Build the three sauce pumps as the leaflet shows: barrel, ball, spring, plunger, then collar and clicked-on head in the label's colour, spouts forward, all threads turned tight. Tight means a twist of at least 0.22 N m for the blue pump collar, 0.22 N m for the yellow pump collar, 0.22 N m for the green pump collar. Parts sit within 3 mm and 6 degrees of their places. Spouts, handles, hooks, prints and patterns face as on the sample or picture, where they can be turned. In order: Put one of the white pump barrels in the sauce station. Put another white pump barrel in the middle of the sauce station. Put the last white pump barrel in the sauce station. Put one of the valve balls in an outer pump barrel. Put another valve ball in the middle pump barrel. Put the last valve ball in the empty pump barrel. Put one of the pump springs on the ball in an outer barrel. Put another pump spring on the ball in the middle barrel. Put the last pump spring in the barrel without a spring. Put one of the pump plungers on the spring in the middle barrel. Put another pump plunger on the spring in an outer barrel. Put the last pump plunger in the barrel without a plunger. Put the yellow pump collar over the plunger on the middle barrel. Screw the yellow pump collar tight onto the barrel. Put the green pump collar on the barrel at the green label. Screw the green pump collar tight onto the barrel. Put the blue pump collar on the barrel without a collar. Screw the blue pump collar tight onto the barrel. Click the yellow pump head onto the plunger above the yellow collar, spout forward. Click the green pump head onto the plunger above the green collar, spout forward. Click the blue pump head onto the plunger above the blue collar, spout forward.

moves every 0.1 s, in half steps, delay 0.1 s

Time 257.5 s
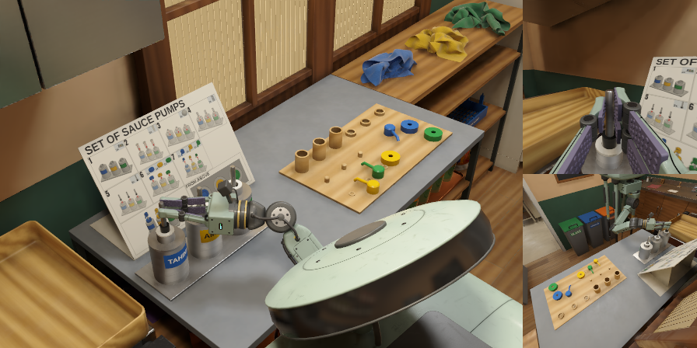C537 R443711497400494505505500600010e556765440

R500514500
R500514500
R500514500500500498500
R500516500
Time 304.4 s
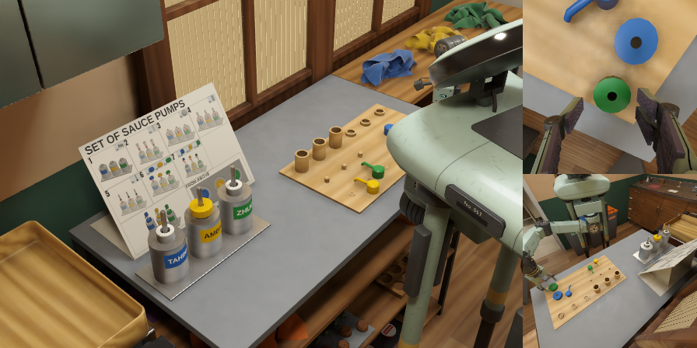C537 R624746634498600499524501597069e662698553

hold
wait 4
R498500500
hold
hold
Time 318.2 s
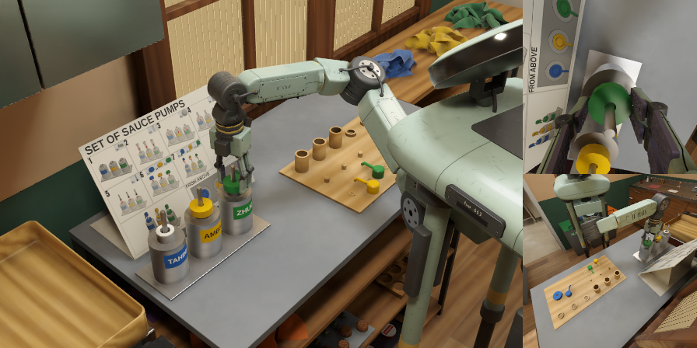C537 R476721538500600500586500449053e556677578

hold
R500500500
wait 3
R500500500500500500510
R500500500500500500508
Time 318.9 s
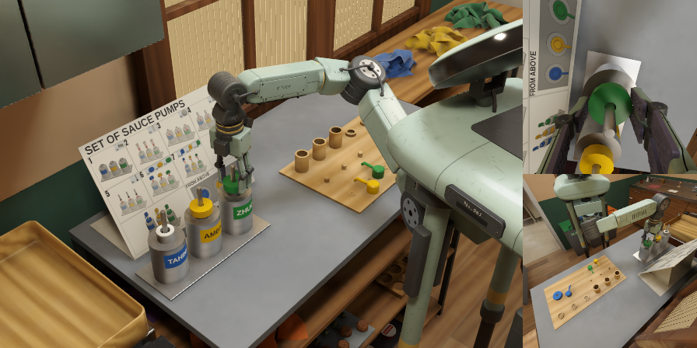C537 R476721538500600500586500449055e556677578

hold
hold
R500500500500484500500
R500502500500440500500
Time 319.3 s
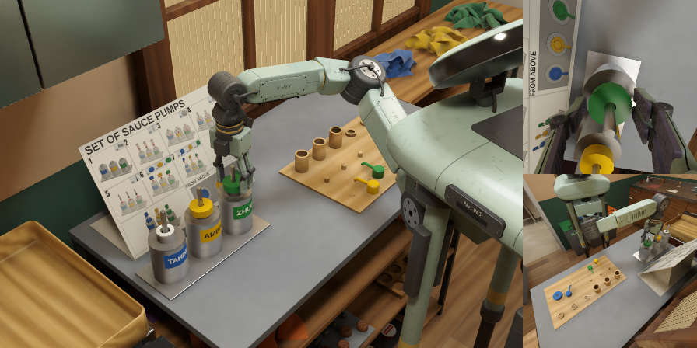C537 R476721538500600500588500452061e556677578

R500504498500402500500
R498502498500386500500
R500500498500384498500e479542509
R500500500500382500500
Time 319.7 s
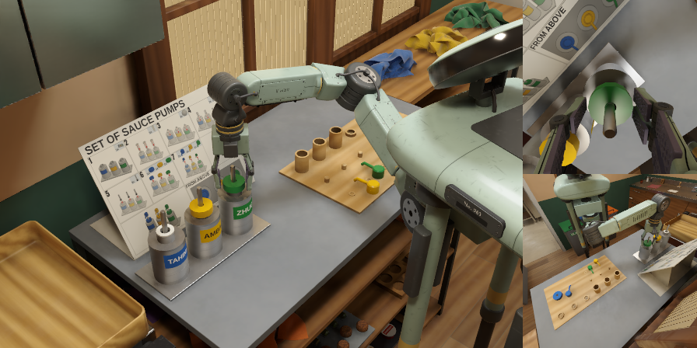C537 R476722538500600500596500527061e552685580

R500502500500384500500e494510502
R500500500500384500500
R500500500500384500500e502492498
R500502500500384500500
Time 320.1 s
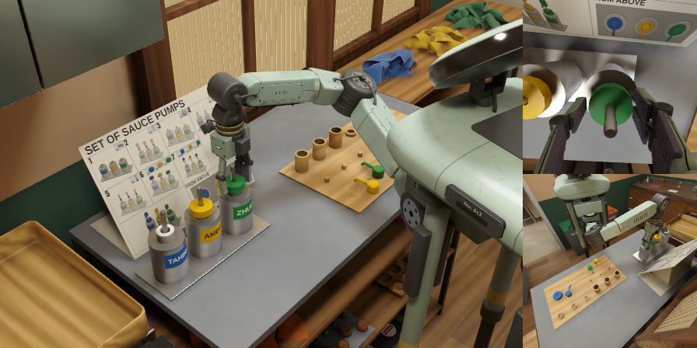C537 R476722538500600500544500590061e551687581

R502500500500386500500e504492498
R502500498500384500500
R500498500500384500500e500494498
R500500500500382500500e500498500
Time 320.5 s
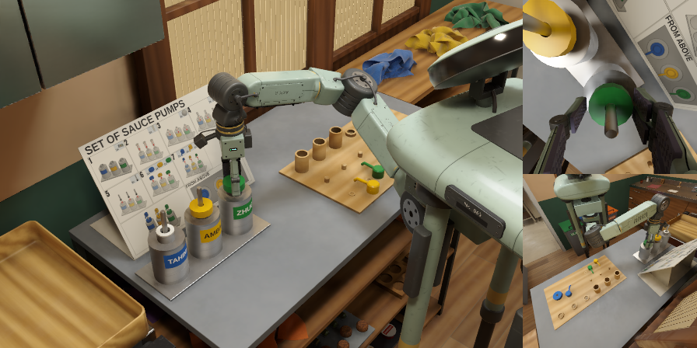C537 R477722538500600500463500593061e552687581

R500500502500382500500e502502502
R502500500500382498500e500502500
R500500500500384498500e500500500
R500500500500382500500e502494498
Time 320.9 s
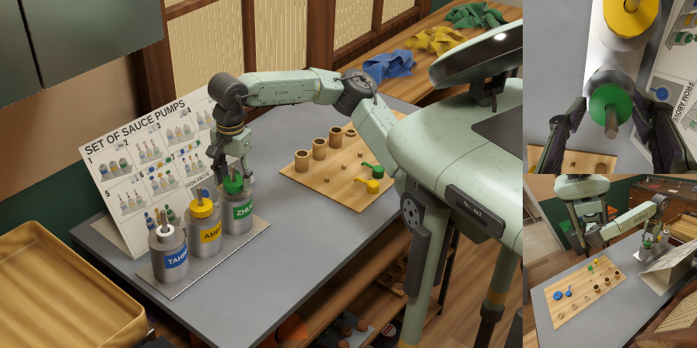C537 R477722538500600501406500534061e551687581

R500500500498382500500
R500500502500382500500e502498500
R498500502500382500500e500498500
R500500500500384500500e504490498
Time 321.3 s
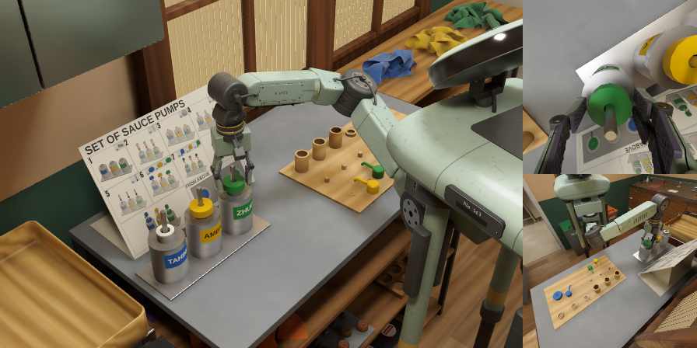C537 R477722538500600500413500451061e552687581

R500500500500384500500
R500500502500382500500e502498500
R500500500500384500500e498500500
R500500500500382500500
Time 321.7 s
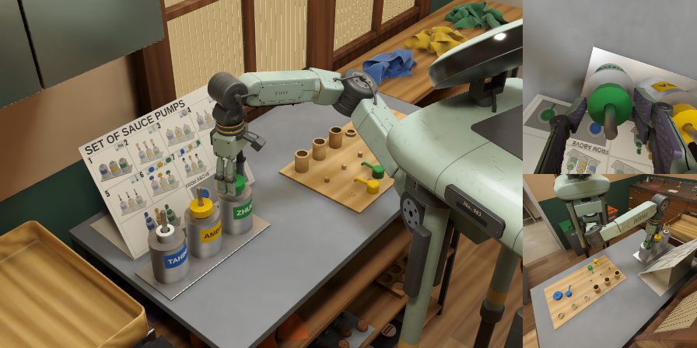C537 R477722538500600500478500402061e552687581

R498500498500400500500
R498502500500442500500
R500500500
hold
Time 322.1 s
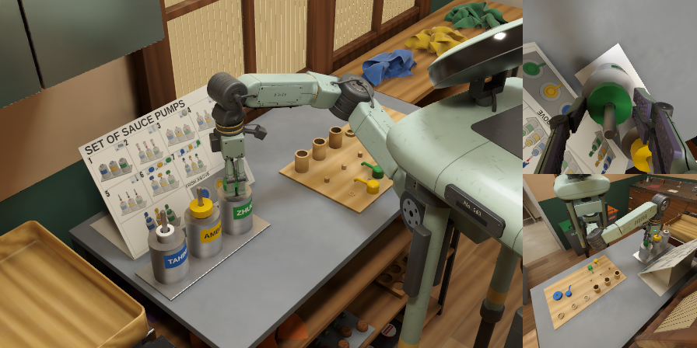C537 R476722538500600500524500403061e550691581

hold
R500500502500500500488
hold
R500500500
hold
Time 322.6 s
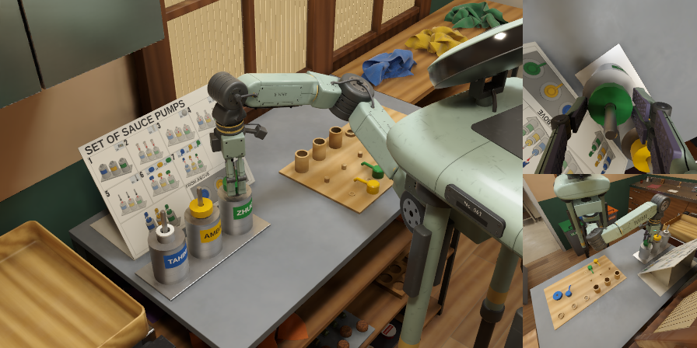C537 R476722538500600500524500403053e550691581

hold
hold
R500500500502518500500
R500500500502562500500
